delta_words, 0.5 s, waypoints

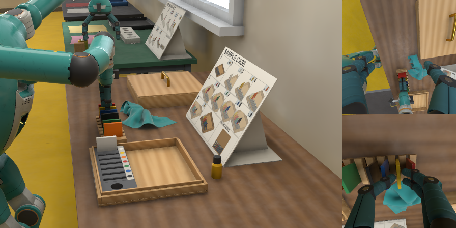R -227 559 1504, -1 100 6, -23 -6 97, 12, tips 0 -15 145, 12 14 147, -12 14 147. L -271 361 1760, 1 100 0, 100 -1 1, 110, tips 0 64 146, 12 -63 146, -12 -63 146. Base. Camera 638, 0 36 93, 100 0 0

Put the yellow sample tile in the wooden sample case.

R left 1 ccw 1 close 10t500505501i500494500m500495500 L right 1 up 1 near 1 open 1t500500500i500500500m500500500
